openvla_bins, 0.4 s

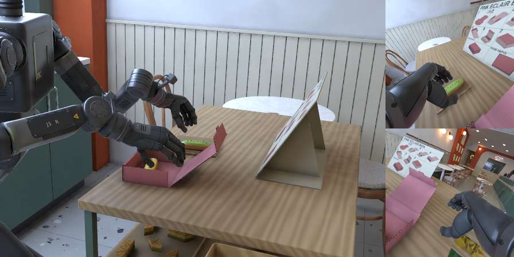R -70 78 1182, 30 75 59, 95 -25 -17, 60, tips 15 9 124, 21 84 125, 4 84 125, -13 85 122, -27 87 109. L -14 -12 1525, 44 87 20, -46 41 -79, 42, tips 15 -18 124, 21 -76 125, 4 -75 125, -13 -76 122, -27 -78 109. Base. Camera 1443, 4 -95 -32

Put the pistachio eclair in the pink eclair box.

128 128 128 128 128 128 160 128 128 128 128 128 128 128 128 128 128 128 128 128 128 128 148 123 154 131 71 106 113 128 128 128 128 128 128 128 128 128 128 128 128 128 128 128 128 128 128
